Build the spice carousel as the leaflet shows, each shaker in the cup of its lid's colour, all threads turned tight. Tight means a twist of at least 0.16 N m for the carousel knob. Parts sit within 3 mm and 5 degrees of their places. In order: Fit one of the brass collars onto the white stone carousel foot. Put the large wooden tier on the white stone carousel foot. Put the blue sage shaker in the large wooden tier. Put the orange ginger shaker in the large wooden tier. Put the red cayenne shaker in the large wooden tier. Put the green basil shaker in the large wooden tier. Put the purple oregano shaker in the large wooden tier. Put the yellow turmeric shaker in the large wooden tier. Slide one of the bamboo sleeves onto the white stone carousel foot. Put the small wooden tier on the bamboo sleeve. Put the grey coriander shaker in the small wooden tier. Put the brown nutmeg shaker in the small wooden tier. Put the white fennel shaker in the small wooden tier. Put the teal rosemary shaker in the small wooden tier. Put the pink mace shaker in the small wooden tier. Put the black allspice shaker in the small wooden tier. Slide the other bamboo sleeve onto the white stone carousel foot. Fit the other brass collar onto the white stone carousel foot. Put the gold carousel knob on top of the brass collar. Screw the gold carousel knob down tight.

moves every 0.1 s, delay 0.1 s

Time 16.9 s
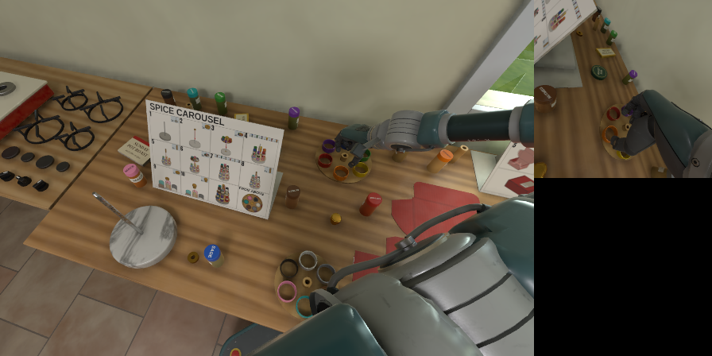C557 R554644364500600500453500588029t515516624i515578625m506544574r490540566l478539560e607541296 E472557

hold
hold
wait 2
R491497492500497501500
R482496484499494502500
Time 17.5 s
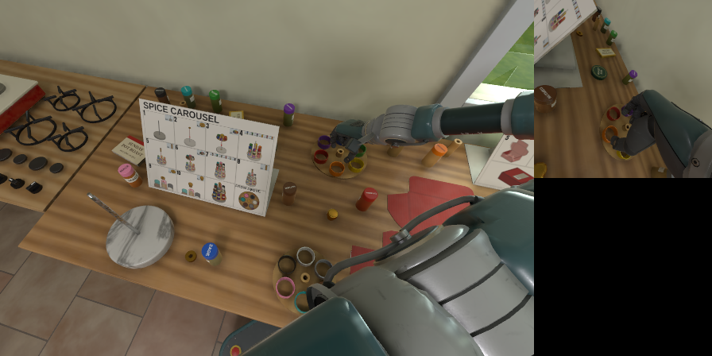C558 R552644365500600500451500587029t515516624i515578625m506544574r490540566l478539560e606541298 E471557

R470502476498491502500
R462511470498489503500
R457515466497487504500
R456513465497486504500
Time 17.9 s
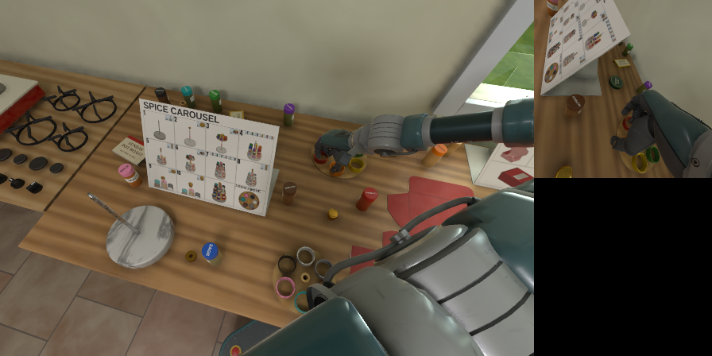C558 R539646355496600497440500580029t515516624i515578625m506544574r490540566l478539560e606544298 E471557

R455511465497486503500
R455510465496486503500
R454509466496486504500
R453509468496486504500
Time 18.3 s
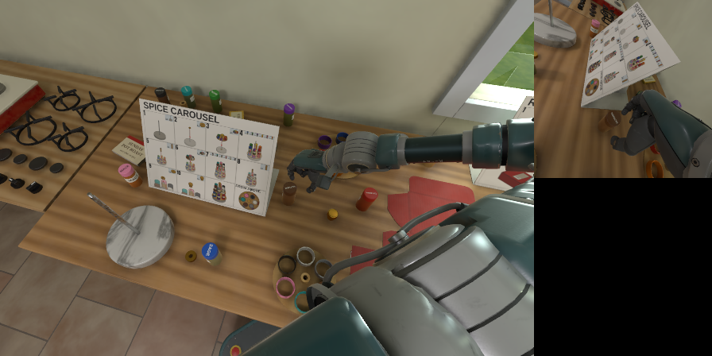C558 R520651341492599490424501565029t515516624i515578625m506544574r490540566l478539560e605557299 E471557

R451510470496486503500
R452511473495486503500
R457511478495487503500
R462510483496489503500e479530511
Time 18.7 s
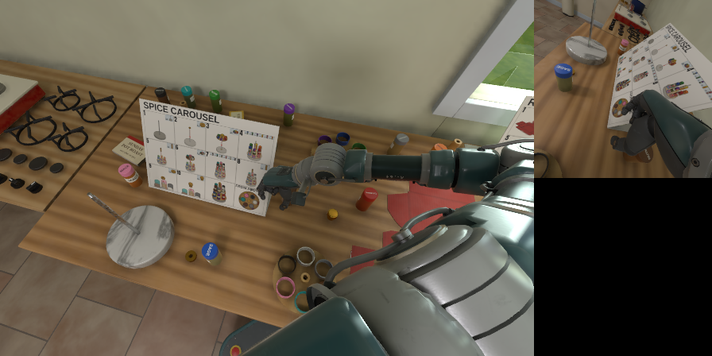C558 R500655328490598482412500548029t515516624i515578625m506544574r490540566l478539560e600577301 E471557

R465510485496491502500e477513522
R469509488496492502500e475498530
R472508492497492502500e474489533
R473508492497493502500e471484535
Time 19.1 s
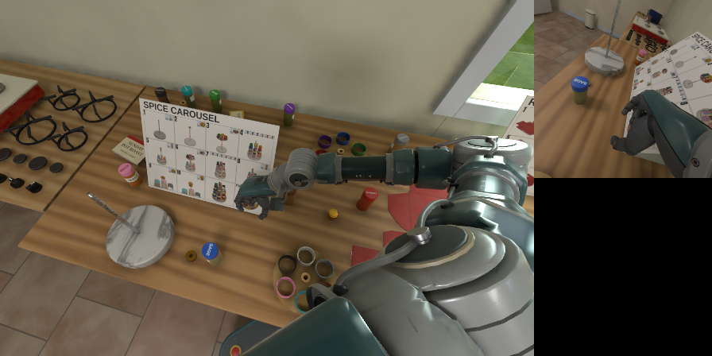C558 R486659323490596474407500536029t515516624i515578625m506544574r490540566l478539560e590584309 E471557

R474508492497493501500e467480536
R478506493497494501500e467477533
R482505494498495501500e468475529
R483504492498495501500e461470530
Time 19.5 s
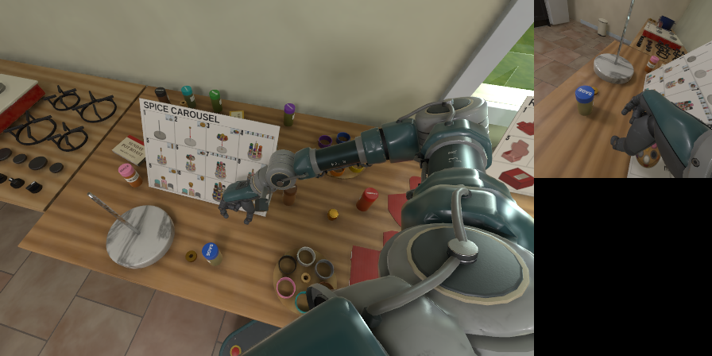C558 R476662320491595469404499527029t515516624i515578625m506544574r490540566l478539560e577577324 E471557

R485505495e450460532
R484506499500498500500
R487504499499496499500
R490504495498495499500e430457519
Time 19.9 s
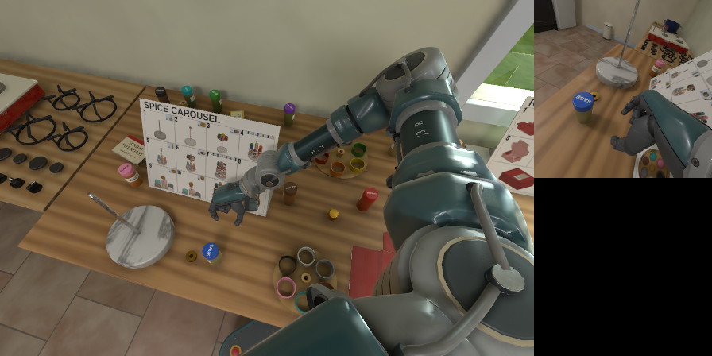C558 R470664319492594468402499522029t515516624i515578625m506544574r490540566l478539560e559564335 E471557

R485503494497494500500e428460516
R469507489495489501500e431482508
R459516481493486499500e438510500
R456513473493486499500e441514495
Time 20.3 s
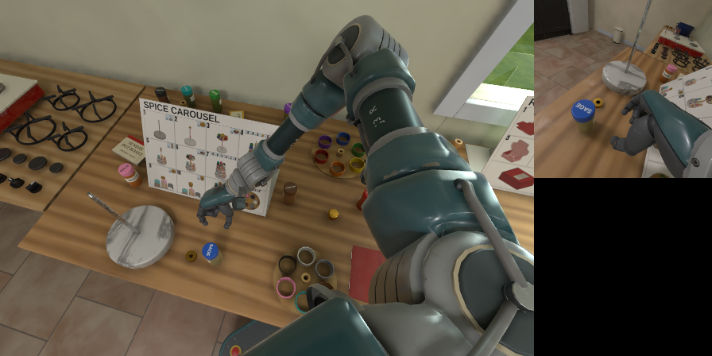C558 R460667317495593462401499511029t515516624i515578625m506543574r490540566l478539560e536556340 E471557

R460512465493488500500e448515492
R470513464495490500500
R480513469496493500500
R489512481498496500500
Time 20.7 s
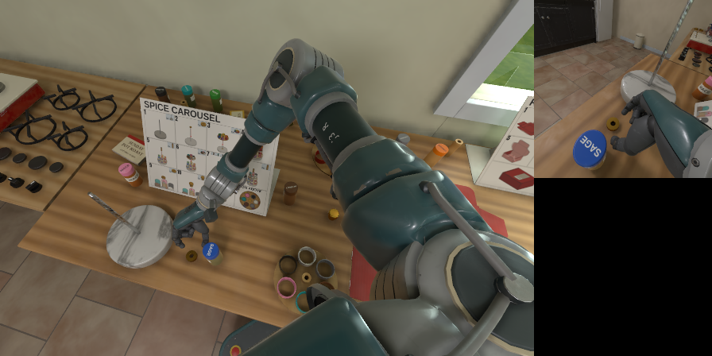C558 R446673303503589454400500493029t515516624i515578625m506543574r490540566l478539560e514562337 E471557

R495511490
R498506497
hold
hold
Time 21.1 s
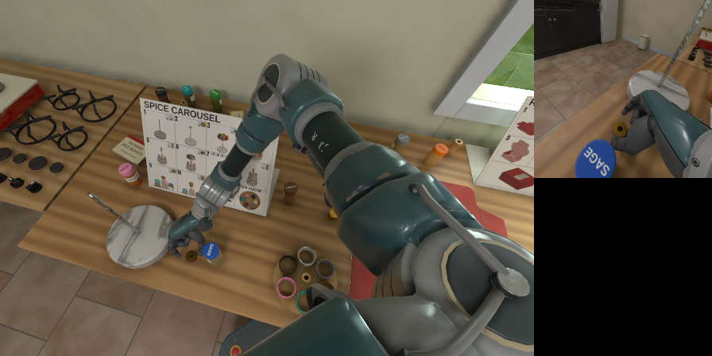C558 R444676300504588453400500491029t515516624i515578625m506543574r490540566l478539560e509566335 E471557

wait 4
R500499498
hold
hold
hold
R500505500
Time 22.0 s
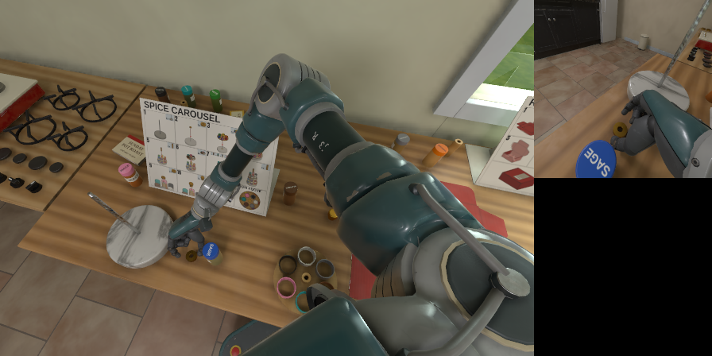C558 R444676300504588453400500491029t515516624i515578625m506543574r490540566l478539560e509566335 E471557

R500510502
R500512501
R499510500
R499508499
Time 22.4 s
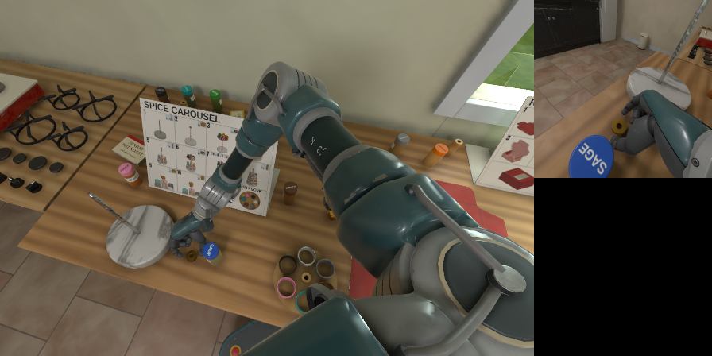C558 R444680300504588453400500491029t515516624i515578625m506543574r490540566l478539560e508569334 E471557

R499507499
hold
hold
R501502498t499503500i500497500
R501501498500501500500t499505500i500495500
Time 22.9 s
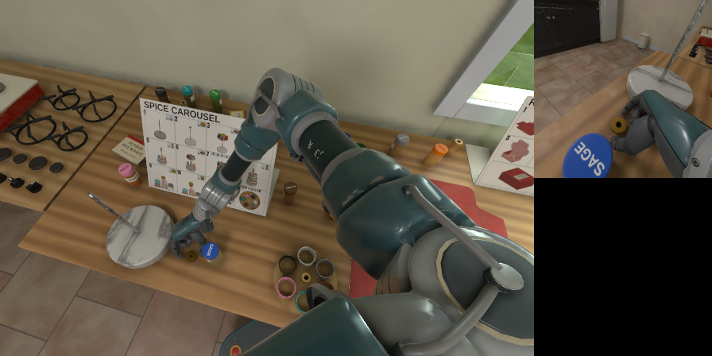C558 R443682301504588453400500491030t516516624i515578625m506544574r490540566l478539560e507571333 E471557

hold
Ri500495500
Rt499504500i500495500
hold
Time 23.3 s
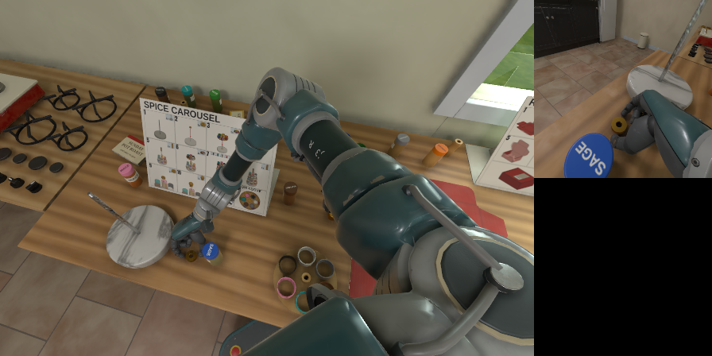C558 R443682301504588453400500492025t516519624i515574625m506543574r490540566l478539560e508571333 E471557

Rt499504500i500495500
Rt499505500i500495500
Ri500495500
Rt499505500i500495500
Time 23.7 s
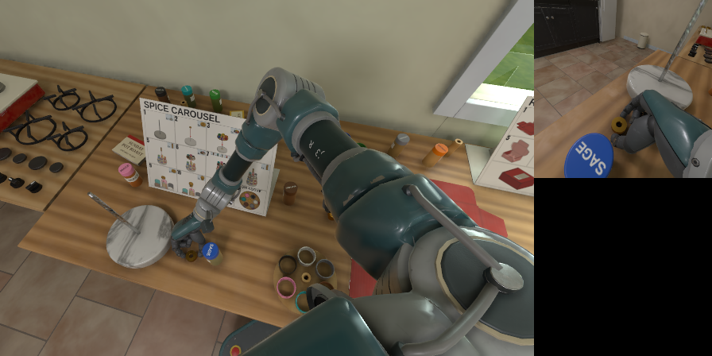C558 R444682301504588453400500492021t516521625i515569625m506543574r490540566l478539560e508571333 E471557

Rt499505500i500495500
Rt499505500i500497500
R501501498t499504499i500495499m500500499
R501497498t499509498i501491497m500500497r500500498l501500498
R500493498t500512497i502487496r500500497
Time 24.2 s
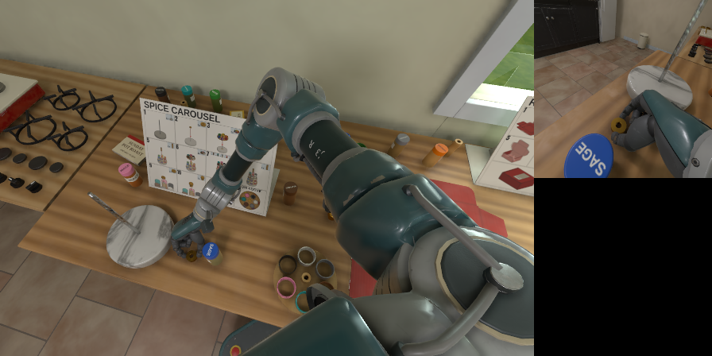C558 R443682301504588453400500492017t516523625i515567626m506543574r490540566l478539560e508571334 E471557

R499491498t500510497i501490497m500500497r500500497l501500497
R499490499t500507499i500495499m500500497r500500497
R496483501500503500500t500505499i500496499m500500497r500500497l500500497
R492474503500507500500t501507499i501495499m500500497r500500497
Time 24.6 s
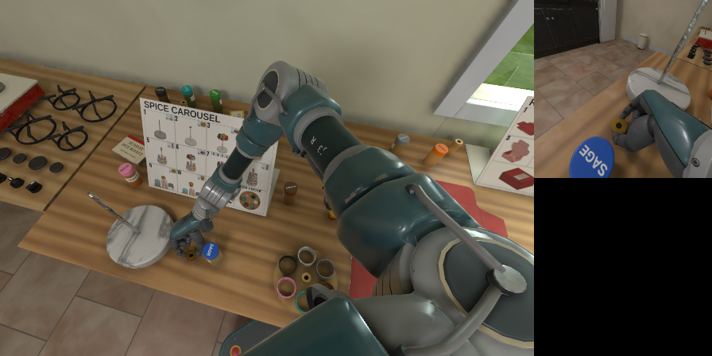C558 R444678300504588453400500492016t515524624i515565625m506544570r490540563l479539557e509568334 E471557

R488472506500512500500t501508498i501493498m500500497r500500497l500500498
R484474507500516500500t501509498i501492498m500500497l500501498
R484477506500519500500t501510498i501490497m500500497r500501498
R486478505500519501500t501511498i501489497m500500497r500501498l500501498
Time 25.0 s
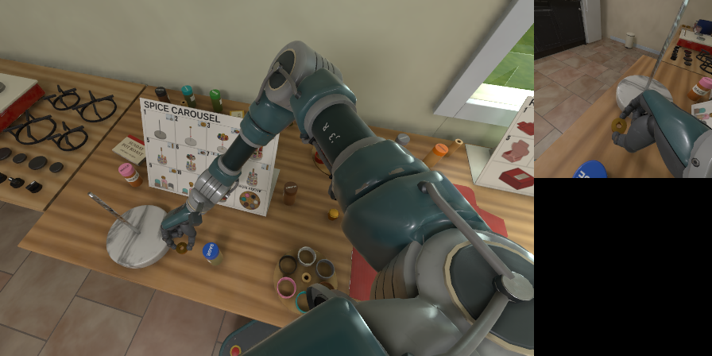C558 R439668303496588453400500508016t516524624i515566625m506544566r490540559l479540554e514563337 E471557

R489479503500519501500m500501498
R491478502500519500500m500501498r499501498l500501498
R493477501500519499500e535531494
R493476501500519500500e528531491
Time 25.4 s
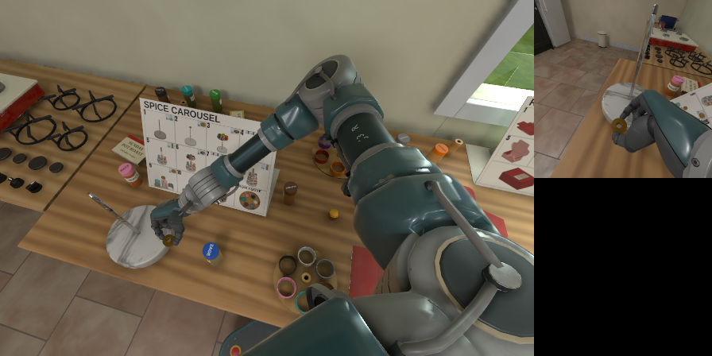C558 R433659305483588456406500535016t516524624i515565625m506545563r490541557l478541552e530571337 E471557

R493477501500519500500t502512497r500502499e518524492
R491477502501519500500
R490477502501519500500
R490477501500519500500
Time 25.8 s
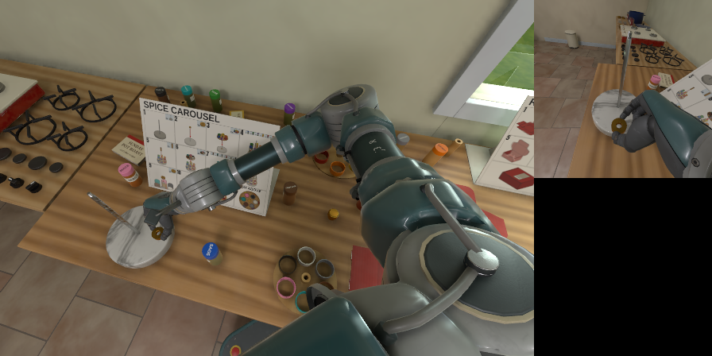C558 R429649306472588462420500560016t516524624i515565625m506545563r490543556l478541551e538581335 E471557

R490477501500519500500
R490477501500518500500
R490477501500518500500e482499500
R490477500500519500500t500511498i502489497e478496501
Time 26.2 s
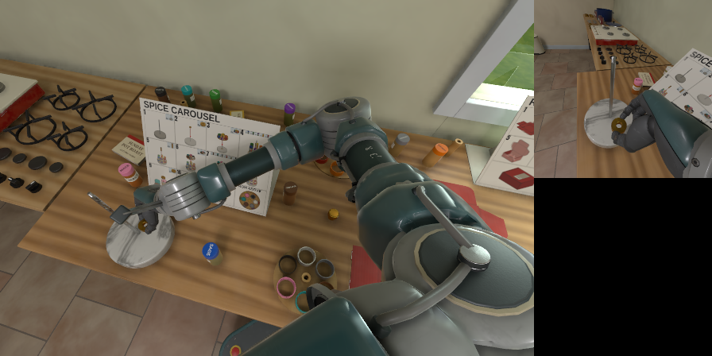C558 R425639308463588471439500580016t517525624i515565625m506545563r490543556l478541551e535585333 E471557

R490476501501519500500e476498499
R491477500501519499500
R491476500500519499500
R490475500500519500500
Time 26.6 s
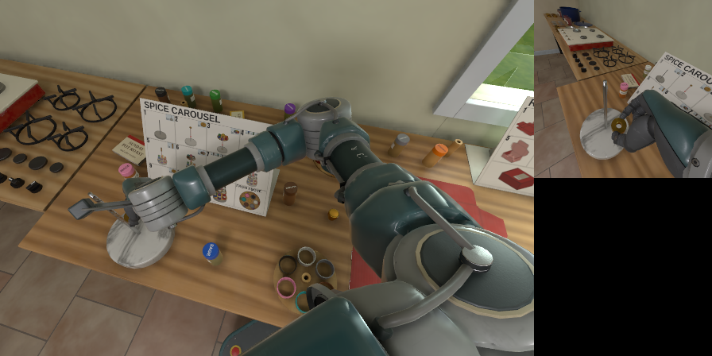C558 R421629309457589483464500593016t516524624i515565625m506545563r490543556l478541551e525585333 E471557

R490473500500519500500e468492497
R490471500500518500500e466479500
R489468501500518500500e464467501
R489467502500518500500e465461500
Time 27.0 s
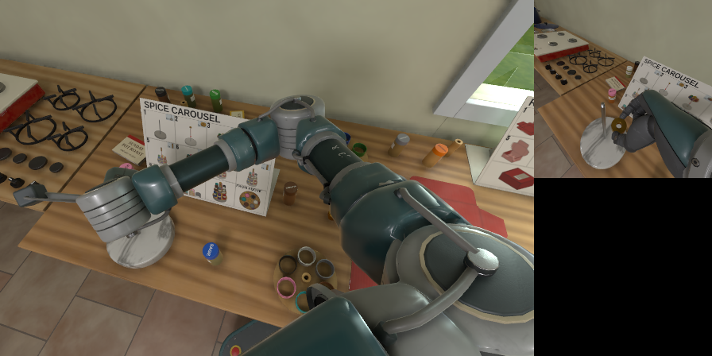C558 R417618311454588495490501600016t516524624i515565625m506545563r490543556l478541551e511581332 E471557

R490473501500516500500e470464498
R492481501500512500500e478473497
R495493500500507500500t500510498i501491498e488484498
R498502500501504500500t500506499i500494499e494491499
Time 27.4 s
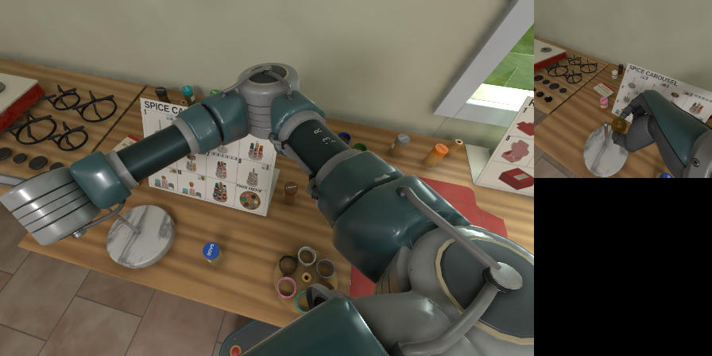C558 R413607312453588506514500599016t516524624i515565625m506545563r490543556l478541551e499566331 E471557

Rt500505499i500495499m500500502r500499502l500500501
Rm500500503l501500502
R500500499r500499502l501499502
Rm500500502r500499502
